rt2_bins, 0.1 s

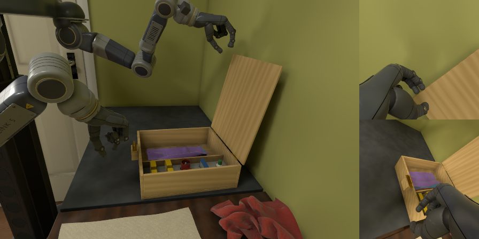R 377 -214 174, 0 0 -100, 47 88 0, 10, tips 15 29 124, 15 65 125, 7 43 74, -10 41 66, -22 39 60. L 682 101 424, 50 12 -86, -84 -18 -52, 24, tips 15 -27 124, 24 -66 125, 6 -66 125, -10 -40 66, -21 -39 59. Base. Camera 581 -658 469, -5 91 -40, 100 8 5

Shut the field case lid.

0 128 126 128 128 128 125 227 128 128 128 128 128 128 128 128 128 128 128 128 128 128 128 132 129 131 128 126 134 191 128 128 128 128 128 128 128 128 128 128 128 128 128 128 128 128 128 128
